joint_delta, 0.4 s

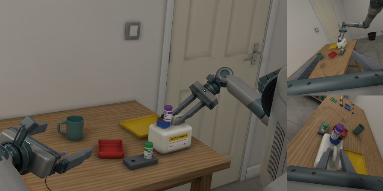R joints -33 44 65 104 97 -85 106, 352 -654 932, 68 36 -64, 65 -70 30, 36. L joints 53 20 -30 84 114 -83 110, 621 -5 1096, -24 -95 -22, -92 29 -25, 128. Torso joints 704. Camera 349 800 1517, 10 -94 -33, -99 -13 7

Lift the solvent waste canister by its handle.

R500501499499500500500464
